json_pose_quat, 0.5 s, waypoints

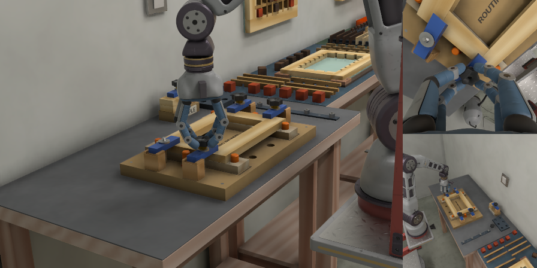R 660 207 74, 0 1 -100, -74 -68 0, 14, tips 19 -15 146, 18 15 146, -18 16 146, -18 -16 146. Base. Camera -60 1215 531, 55 -77 -34, -82 -57 -5
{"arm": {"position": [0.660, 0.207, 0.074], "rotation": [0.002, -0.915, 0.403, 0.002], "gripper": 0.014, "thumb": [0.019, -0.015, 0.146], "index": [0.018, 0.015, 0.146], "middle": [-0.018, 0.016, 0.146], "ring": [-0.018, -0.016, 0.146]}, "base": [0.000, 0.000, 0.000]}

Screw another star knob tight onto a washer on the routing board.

{"arm": {"position": [0.660, 0.207, 0.075], "rotation": [0.001, -0.961, 0.278, 0.003], "gripper": 0.033, "thumb": [0.018, -0.026, 0.146], "index": [0.018, 0.025, 0.146], "middle": [-0.018, 0.025, 0.147], "ring": [-0.018, -0.026, 0.147]}, "base": [0.000, 0.001, 0.000]}
